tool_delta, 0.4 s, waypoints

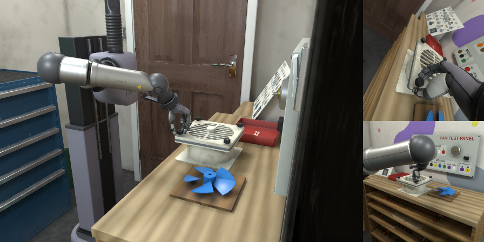R -6 353 914, -1 100 -1, 79 1 61, 26, tips 13 20 104, 20 59 105, 5 59 105, -8 34 53. Base. Camera 463, 0 33 94, 100 0 0

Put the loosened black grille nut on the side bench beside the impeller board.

R500502499499501577499t500500500i500500500m500500500r500500502
